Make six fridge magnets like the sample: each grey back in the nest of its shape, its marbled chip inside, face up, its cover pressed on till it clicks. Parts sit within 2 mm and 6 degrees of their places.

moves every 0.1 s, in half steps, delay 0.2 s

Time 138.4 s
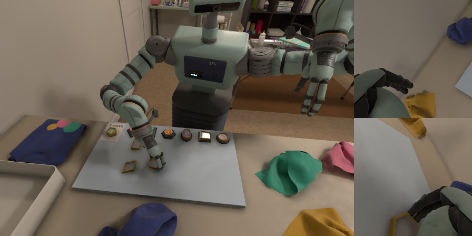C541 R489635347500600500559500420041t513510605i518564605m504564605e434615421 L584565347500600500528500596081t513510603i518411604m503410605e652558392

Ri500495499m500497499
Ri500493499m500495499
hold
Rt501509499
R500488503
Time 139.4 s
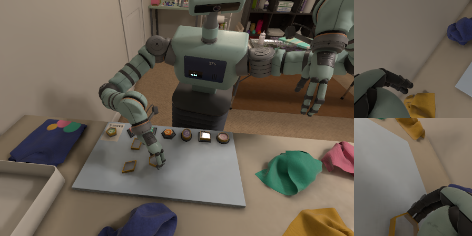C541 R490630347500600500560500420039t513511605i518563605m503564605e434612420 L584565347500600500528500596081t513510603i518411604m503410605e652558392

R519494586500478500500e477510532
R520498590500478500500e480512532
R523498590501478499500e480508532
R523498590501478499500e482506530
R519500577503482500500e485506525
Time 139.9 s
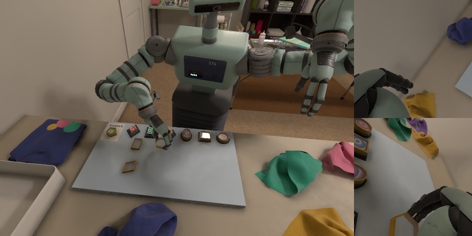C541 R494627363500600499571500429039t513511605i518563605m503563605e428612427 L584565347500600500528500596081t513510603i518411604m503410605e652558392

R513506556503486500500
R507506534
R502500514500496500500
R501498504500498500500
hold
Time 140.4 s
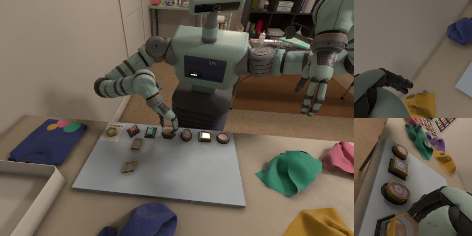C541 R499628383500600500581500441039t513511605i518563605m503563605e424614433 L584565347500600500528500596081t513510603i518411604m503410605e652558392

hold
R500506500
R501516501
R501516501
R501512501
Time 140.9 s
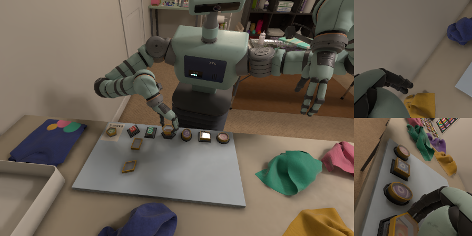C541 R499629383500600500582500442039t513511605i518563605m503563605e424614433 L584565347500600500528500596081t513510603i518411604m503410605e652558392

R500508503
R500504503
hold
hold
R500502500t501518497i499489498m500494499
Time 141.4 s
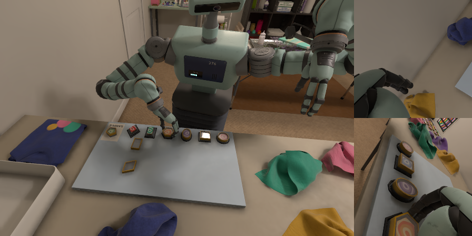C541 R499633383500600500582500442039t513511605i518563605m503563605e425617435 L584565347500600500528500596081t513510603i518411604m503410605e652558392

R501506501500498500500t502530492i499482495m500490497
R500510503t503537488i499478493m500488496
R499514501
R499516501i500477493m501488497
R499520501
hold
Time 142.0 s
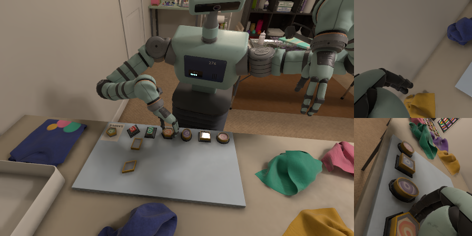C541 R499633383500600499582500443037t513512604i517562605m503562604e425617435 L584565347500600500528500596081t513510603i518411604m503410605e652558391

R500516500
R499506501
R499498501
R500498503
R500498503
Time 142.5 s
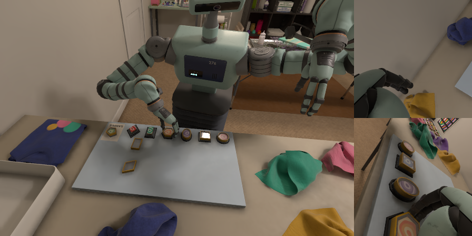C541 R499633383500600499582500443037t513512604i518562605m504562605e425617435 L584566347500600500528500596081t513510603i518411604m503410605e652558391

hold
hold
Rt502528493i499483496m500491498
Rt500510499i500494499m500497499
Rt500499500i500501500m500501500
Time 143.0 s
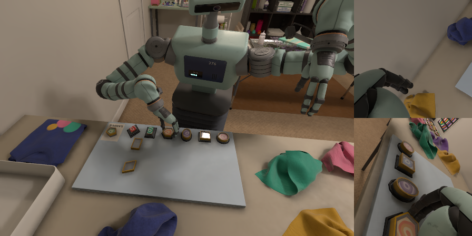C541 R499633383500600500582500443039t513511604i518563605m504563605e425617435 L584565347500600500528500596081t513510603i518411604m503410605e652558391

Rt500499500i500501500m500501500
Rt500498500i500502500m500502500
Rt500498500i500502500m500502500
Rt500495500i500505500m500506500
R499496501i500507500m500506500
R500480503t500498500i500505500
R499464501500498500500t500501500e498482486
R483466494500492500500e496484493
R464478484500484500500
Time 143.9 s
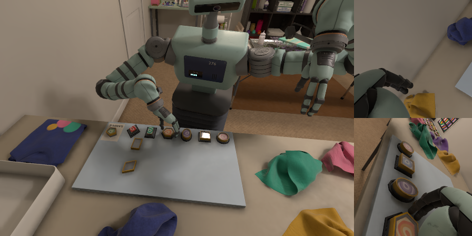C541 R499632383500600500582500443052t513505605i518570605m504570605e424616434 L584565347500600500528500596081t513510603i518411604m503410605e652558392

R436488472500470500500
R413496461500458500500
R401500457500456500500e494490500
R404502457500456500500e502490487
R426506467500466500500
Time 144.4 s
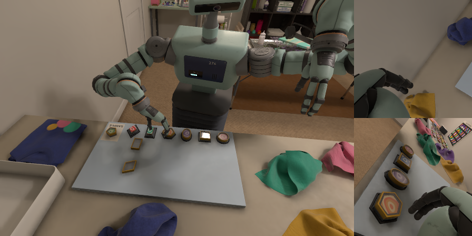C541 R489627378500600500591500458051t513507605i518571605m504571605e421611435 L584565347500600500528500596081t513510603i518411604m503410605e652558392

R453508478499478501500
R478506490500488503500
R494500500
R500498503499500501500
hold
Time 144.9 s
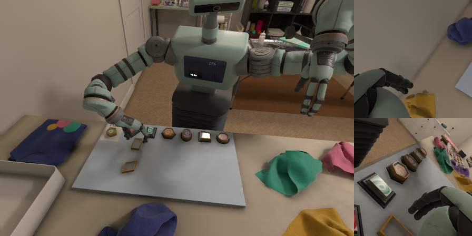C541 R469629369501600500599499489051t513507605i518571605m504571605e422609433 L584565347500600500528500596081t513510603i518411604m503410605e652558392

Rt500503500i500497500m500497500
R501504501t500504500m500499500
R501510501t500515498i499490499m500495499
R501514501t500503500i500498500m500497500
R501518501t500511499i499492500m500495500
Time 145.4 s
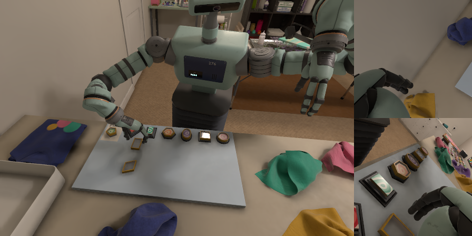C541 R469630369500600500599500489048t513509605i518569605m504569605e422610433 L584565347500600500528500596081t513510603i518411604m503410605e652558392

R500516503t500496501i500503501m500500501
R500510503
hold
hold
R500498503
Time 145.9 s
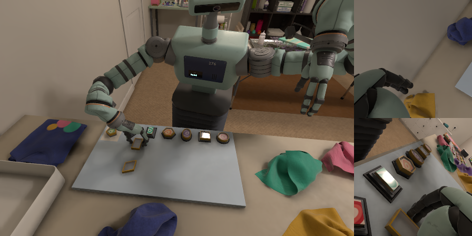C541 R469634369500600500599500489038t513515605i517565606m504566605e423612434 L584565347500600500528500596081t513510603i518411604m503410605e652558392

hold
Rt500504500i500497500m500497500
Rt500506500i500494500m500494500
hold
Rt500505500i500493500m500494500
Rt500505500i500493500m500494500
Rt500500499i500495500m500494500
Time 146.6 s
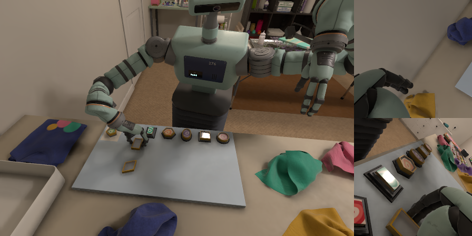C541 R469635369500600500599500489032t513517605i518562606m504562606e423613434 L584565347500600500528500596081t513510603i518411604m503410605e652558392

Rt500504499i500497499m500499499
Rt500509498i500495498m500499499
Rt501512498
Ri500495499m500498499
Ri500494499
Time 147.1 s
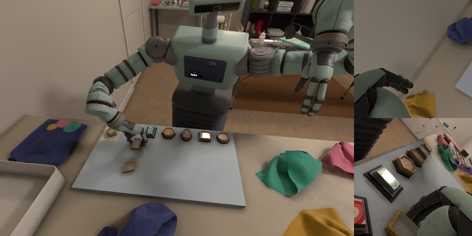C541 R469635369500600500599500489029t513516605i518558606m504558606e423613434 L584565347500600500528500596081t513510603i518411604m503410605e652558392

Rm500497499
R500494503t501509498
R500480503
R504466507
R523464534
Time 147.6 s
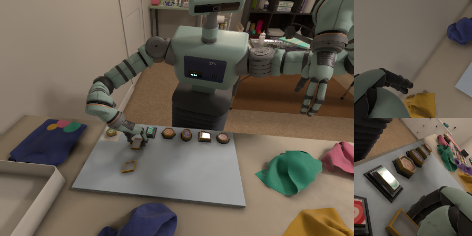C541 R469634369500600500599500489028t513519604i518559606m504560605e423612434 L584565347500600500528500596081t513510603i518411604m503410605e652558392

R542470561
R552484575500498500500e490506525
R549498572e496516522
R530502545501498499500
hold
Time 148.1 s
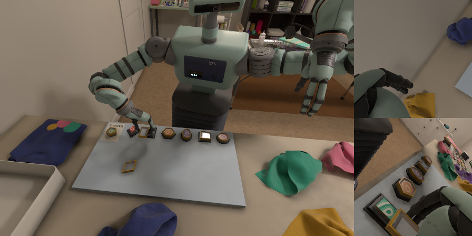C541 R477628380500600499599500490028t513519604i518559606m504560605e419610438 L584565347500600500528500596081t513510603i518411604m503410605e652558392

hold
hold
R498506504
R500516506
R500518503500502500500
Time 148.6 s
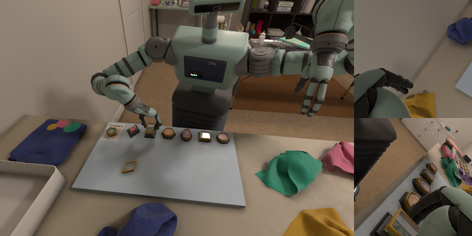C541 R481628385500600500600500490028t513519604i518559606m504560605e419611440 L584565347500600500528500596081t513510603i518411604m503410605e652558391

R500512503
R500508503
R500504503
hold
hold
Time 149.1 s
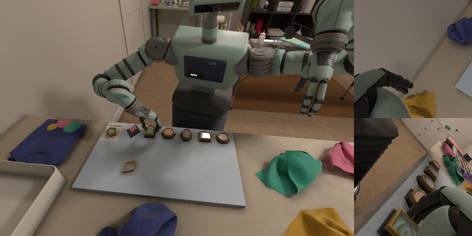C541 R481633386500600500599500490028t513519604i518559606m504560605e419614442 L584565347500600500528500596081t513510603i518411604m503410605e652558391

R500502500t501512498i499491498m500496499
R500504500t502523493i499484495m500492497
R500508500t504533487i499477492m500488496
R500512500t504534486i499477491
R500516500t504534486
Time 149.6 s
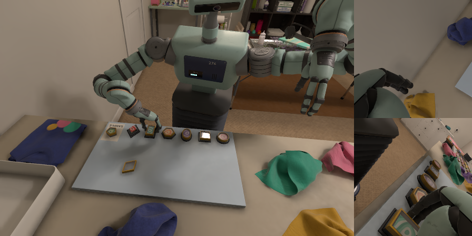C541 R481633385500600500599500490026t513519604i518558605m504559605e419614442 L584565347500600500528500596081t513510603i518411604m503410605e652558392

R500518500
R499516499t503534486
hold
R497506500
R497496500
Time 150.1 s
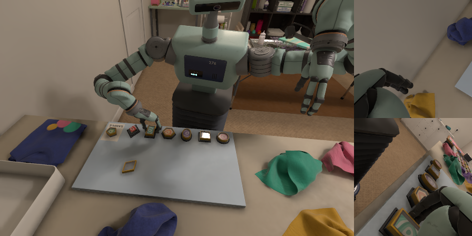C541 R481634385500600500599500490025t513519604i516557605m503558604e420615442 L584565347500600500528500596081t513510603i518411604m503410605e652558391

R499496499
hold
R500498503
hold
Rt503527491i501483494m500492497
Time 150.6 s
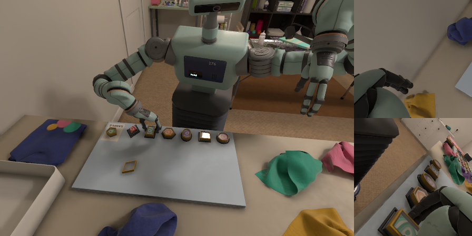C541 R481633385500600500599500490026t513519604i516557605m503558605e419614442 L584565347500600500528500596081t513510603i518411604m503410605e652558391

Rt501509498i501494499m500497499
Rt500499500i500501500m500501500
Rt500499500i499501500m500501500
Rt500498500i499502500m500502500
Rt500498500i499502500m500502500
Rt500494500i500506500m500506500
Rt500491500i501510500m500510500
R501494501t500494500i502508500m500507500
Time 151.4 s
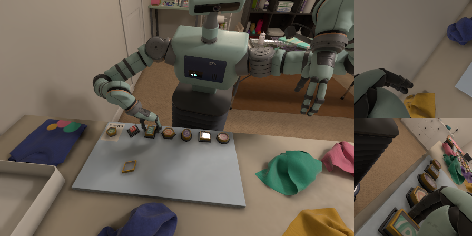C541 R481633385500600500599500490031t513516604i516560605m503560605e419614442 L584565347500600500528500596081t513510603i518411604m503410605e652558391

R500478503m500504500
R499464501i501501500
R496468490500508500500
R493478477500520500500
R486488458500536500500e508502490
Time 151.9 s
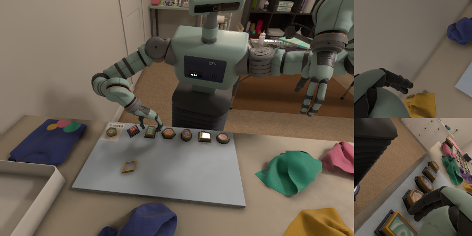C541 R480630385500600500599500490047t513509604i517569605m503569605e419611441 L584565347500600500528500596081t513510603i518411604m503410605e652558392

R480494442500548500500t500501500e509508489
R480498437500554500500
R479498435499556501500
R478498434497556500500
R479498435497554500500
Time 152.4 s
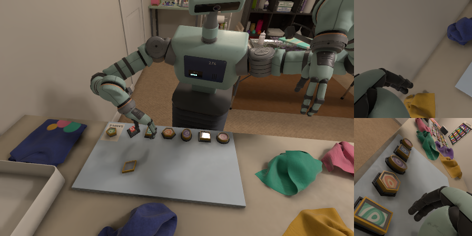C541 R476627372500600501590500456047t513509604i517569605m503569605e420610438 L584565347500600500528500596081t513510603i518411604m503410605e652558392

R479496435499554501500
R479496435499556501500e518502470
R479498435497556500500
R480502437497552500500
R484506453499542501500
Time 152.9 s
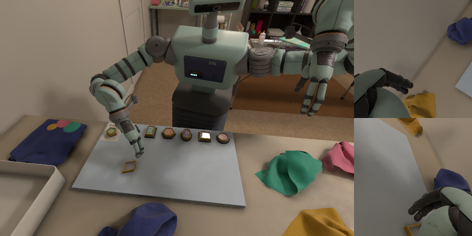C541 R470627354500600501555501417047t513510604i517569605m503569605e422609431 L584565347500600500528500596081t513510603i518411604m503410605e652558392

R490510471499528501500
R495506486499514501500
hold
hold
hold
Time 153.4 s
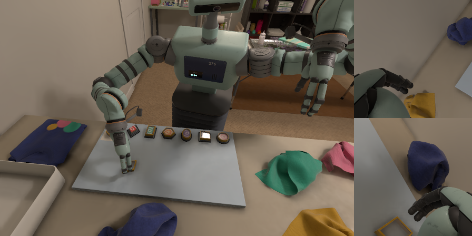C541 R467629342500600501526501403047t513510604i517569605m503569605e426609426 L584565347500600500528500596081t513510603i518411604m503410605e652558392

R500514503
R500528503
R498524504
R500512503497500500500
R500504503
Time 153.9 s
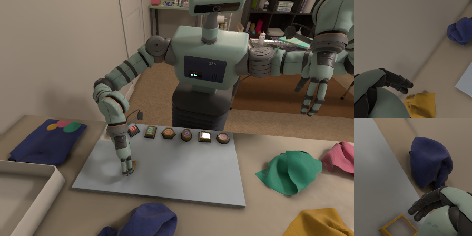C541 R467632342500600500525500403047t513510604i517569605m503569605e427611427 L584565347500600500528500596081t513510603i518411604m503410605e652558392

R500500503500500500500
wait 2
Rt500503500i500497500m500497500
Rt500505500i500495500m500495500
Rt500505500i500495500
Rt500505500i500495500m500495500
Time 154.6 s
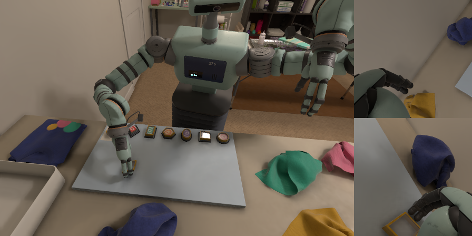C541 R467635342500600500525500403046t513510604i517569605m503569605e427612427 L584565347500600500528500596081t513510603i518411604m503410605e652558392

Rt500504500i500495500m500495500
Rt500504500i500495500m500495500
Rt500499500i500498500m501500500
Rt500504500m501500500
Rt500509498i500496499m500499499
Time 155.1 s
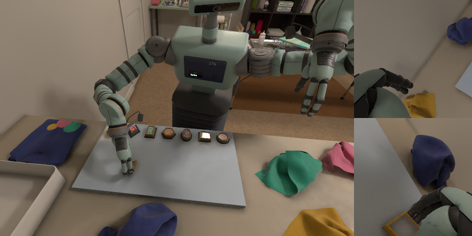C541 R467635342500600500525500403034t513515605i517562605m503561605e427612427 L584565347500600500528500596081t513510603i518411604m503410605e652558392

Rm500498499
Rt501509498i500494499m500496499
Rt501508499
hold
hold
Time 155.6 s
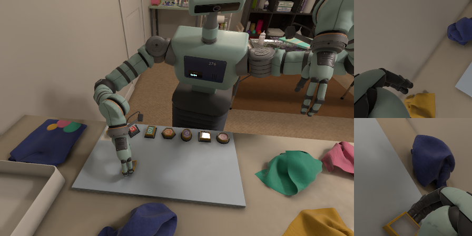C541 R467635342500600500525500403033t513516604i518562605m504562605e427612427 L584565347500600500528500596081t513510603i518411604m503410605e652558392

R500494503i500495499
R500480503
R498466504
R499462520500494500500
R497466541500484500500
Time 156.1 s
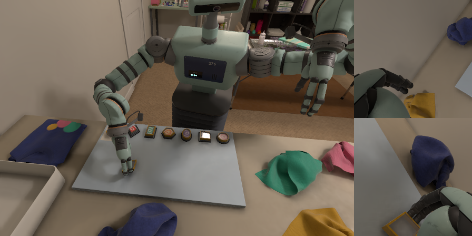C541 R467633343500600500525500403033t513516604i518561605m504561605e427611427 L584565347500600500528500596081t513510603i518411604m503410605e652558392

R491480570500472500500
R487492593500464500500e461504568
R487498604500460500500e462506578
R487498607501458499500e465498580
R488498608503458500500e469494582
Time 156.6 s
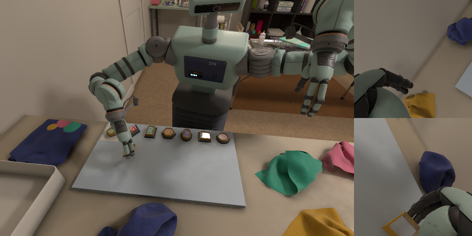C541 R465627357499600499543499410033t513516604i518561605m504561605e419608437 L584565347500600500528500596081t513510603i518411604m503410605e652558392

R488500603503460500500
R491504579501468499500
R495506554501478499500
R497502527
hold
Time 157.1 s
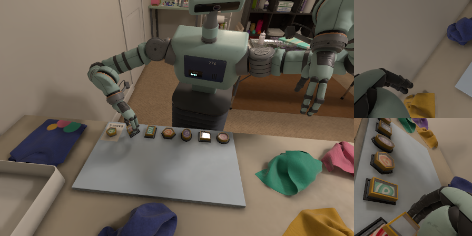C541 R462628383500600498572499431033t513516604i518561605m504561605e411607459 L584565347500600500528500596081t513510603i518411604m503410605e652558392

R501498501503498500500
hold
hold
R500508503
R499516501
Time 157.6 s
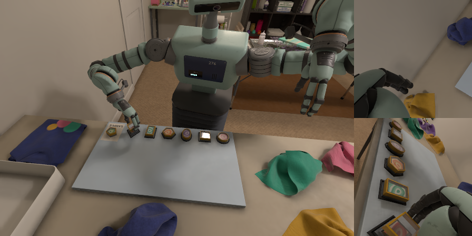C541 R462628386500600500576500435033t513516604i518561605m504561605e411606461 L584565347500600500528500596081t513510603i518411604m503410605e652558392

R499516501
R500512503
R501508501
R501504501
hold
